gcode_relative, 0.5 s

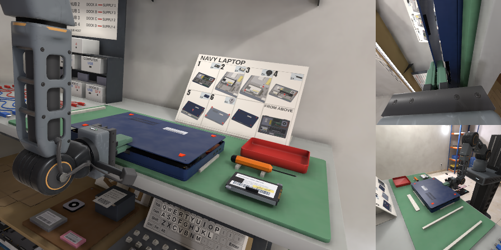R 547 123 48, 98 19 0, 0 0 -100, 2. Base. Camera 196 -317 257, 77 57 -27, 62 -78 12

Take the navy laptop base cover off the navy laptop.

G91 G1 X-0.3 Y0.2 Z21.9 A0.0 B0.0 C0.0 S0.0
